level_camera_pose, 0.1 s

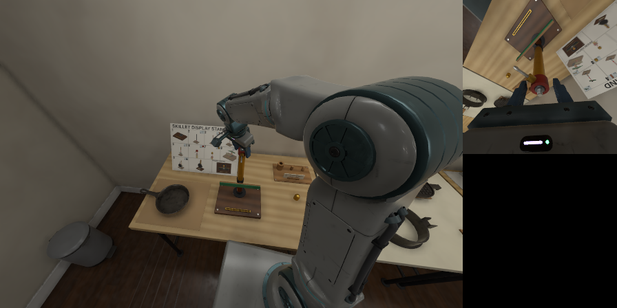R 45 445 455, 20 96 19, -69 0 73, 54. Base. Camera 792, 0 71 70, 100 0 0
R511611364520596519431500573054 B500500500

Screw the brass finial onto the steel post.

R510607362
